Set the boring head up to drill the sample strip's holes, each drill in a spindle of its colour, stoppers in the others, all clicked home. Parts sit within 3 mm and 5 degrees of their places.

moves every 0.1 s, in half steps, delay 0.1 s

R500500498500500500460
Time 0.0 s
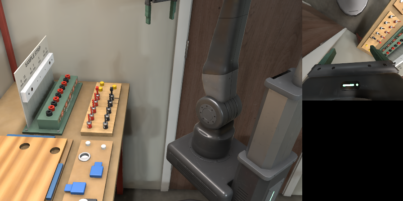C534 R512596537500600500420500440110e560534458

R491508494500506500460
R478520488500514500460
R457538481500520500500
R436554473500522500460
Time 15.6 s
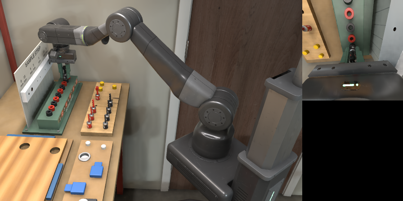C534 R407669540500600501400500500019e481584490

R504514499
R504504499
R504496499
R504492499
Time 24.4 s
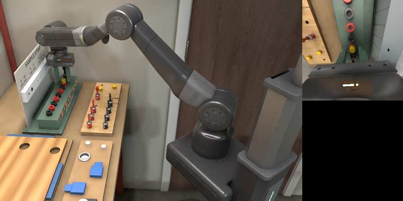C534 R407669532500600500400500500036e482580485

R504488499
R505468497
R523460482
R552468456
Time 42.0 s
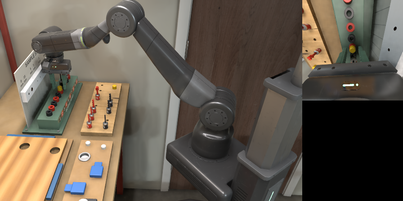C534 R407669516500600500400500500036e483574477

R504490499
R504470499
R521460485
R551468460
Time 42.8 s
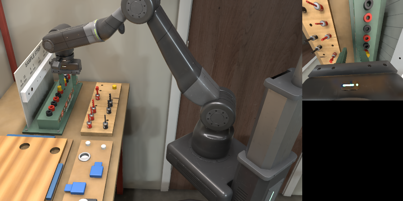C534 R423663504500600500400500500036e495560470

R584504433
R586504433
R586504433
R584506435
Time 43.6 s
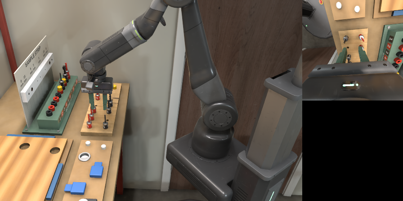C534 R456665477500600501400500500036e520543456

R527502482
R511500494
hold
hold
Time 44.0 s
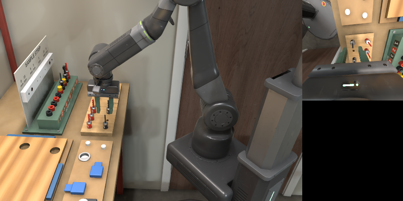C534 R463666472500600500400500501036e525541454

R502500500
hold
hold
R502500502
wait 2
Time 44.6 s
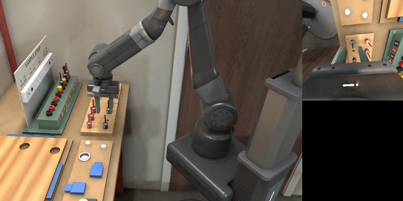C534 R463666472500600500400500500036e525541454

hold
R502512500
R502528500
R502548500
R502562500
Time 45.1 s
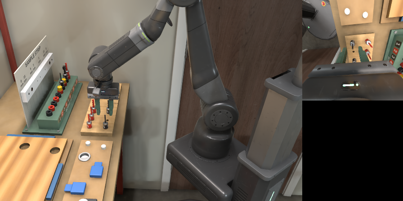C534 R462668472500600500400500500036e522542454

R502558500
R500544500
R502530500
R502518500
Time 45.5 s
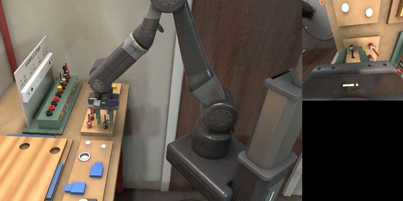C534 R462680472500600500400500500036e513547454

R504508501
hold
hold
R500498500500500500464
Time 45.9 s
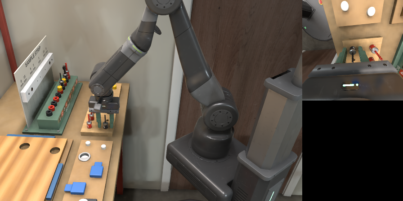C534 R463684472500600500400500500036e511548454

hold
hold
hold
hold
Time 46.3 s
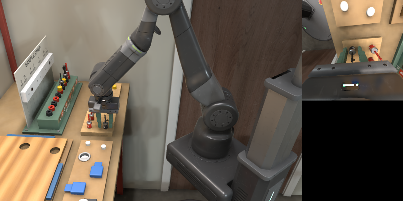C534 R462684472500600500400500500032e510548454

hold
R504496501
R504480501
R502458502
R500430502
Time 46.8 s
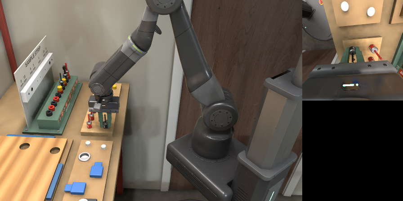C534 R462683472500600500400500500018e512547454

R493414505
R470418521
R445436537
R427462549
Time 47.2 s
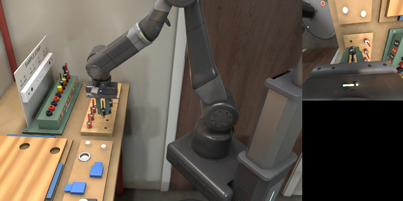C534 R459666474500600500400500500018e522542454

R420482554
R417494557
R417498557
R418498555
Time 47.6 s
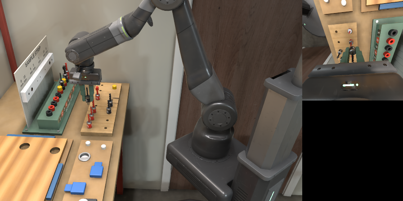C534 R442661485500600500400500501018e512547459

R418498555
R418496555
R418496555
R422498554
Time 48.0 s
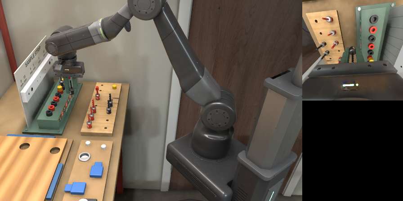C534 R426661496501600500400501501018e498557466

R429502547
R452508533
R475512518
R491506507
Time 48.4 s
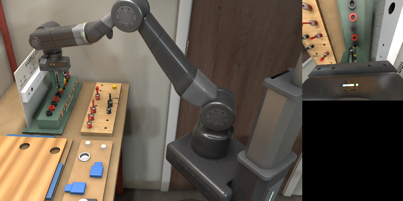C534 R409662507501600500400501501018e487568471

hold
R502498500
hold
R502500498
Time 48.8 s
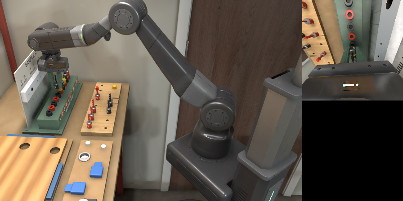C534 R407663508500600500400500501018e486570472

R503506496
R503512496
R504516499
R504518499
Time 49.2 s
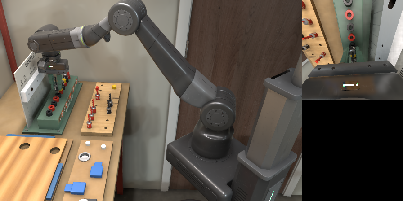C534 R407665508500600500400500501018e485571472

R502522498
R502524498
R502524500
R502528500
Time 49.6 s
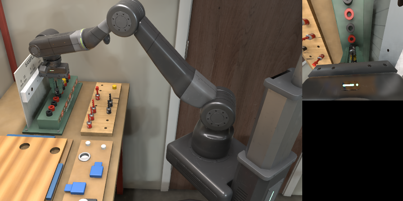C534 R407669508500600500400500500018e484572472

R502530500
hold
R502514498
R502504498
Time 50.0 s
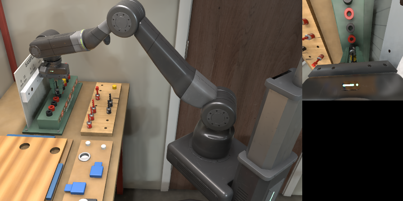C534 R407670508500600501400500500018e483573472

R502496498
R502492498
R502490498
hold
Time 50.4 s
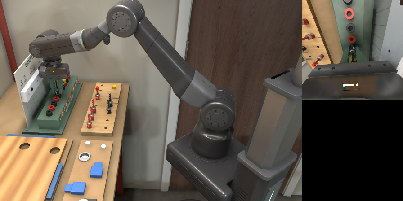C534 R407670508500600501400500500018e484572472

hold
R502490498498500500517
hold
hold
hold
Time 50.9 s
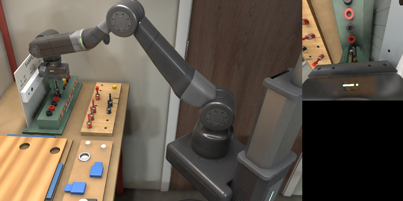C534 R407669508500600500400500500033e484572472

R504500501500500500500
hold
R504490501
R504470499
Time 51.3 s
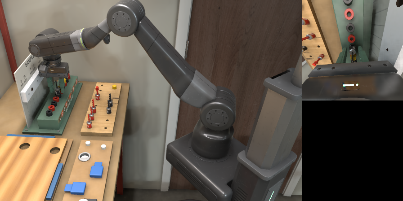C534 R407668508500600500400500500035e484572472

R504442499
R502414498
R522422488
R556462469
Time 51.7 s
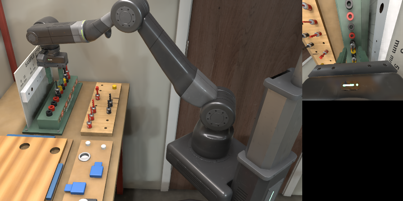C534 R407655508500600500400500500035e487568471

R581502455
R587524450
R587534450
R588536448
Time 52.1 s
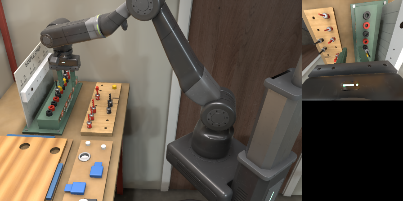C534 R424656498500600500400500500035e499557466

R585534449
R583532453
R569528461
R549520472
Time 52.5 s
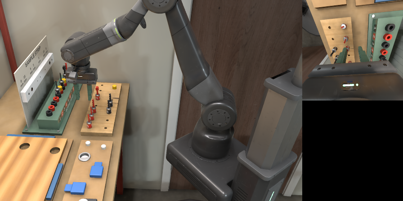C534 R442664487500600500400500500035e509549461

R529510485
R513502494
hold
hold
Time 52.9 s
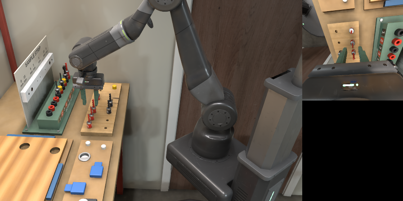C534 R447666484500600500400500500035e513547459

hold
R502512500
R502528500
R502548500
R502560500
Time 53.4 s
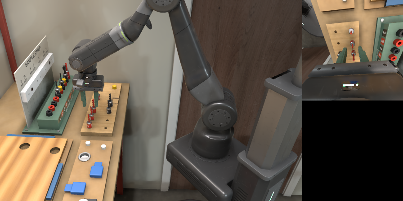C534 R446669484500600500400500500035e511548459

R502558500
R502546500
R504530501
R504516501
